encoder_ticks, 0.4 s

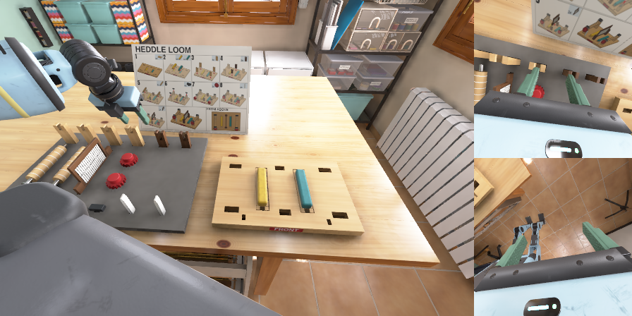R joints 15 114 25 122 -58 94 -141, 326 -378 270, 0 0 -100, 0 -100 0, 110. L joints 130 81 -110 103 78 -74 44, 487 523 128, 36 14 -92, 35 -94 0, 54. Torso joints 472. Base. Head 24 45. Camera 144 33 474, 65 29 -71, 40 -91 0
2221,3349,2331,3433,1390,3121,442,110,3531,2974,793,3218,2939,1200,2543,54,472,0,0,2048,2320,2559

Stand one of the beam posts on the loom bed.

2222,3349,2331,3433,1390,3121,443,110,3501,3001,796,3178,2917,1253,2486,54,472,0,0,2048,2319,2559
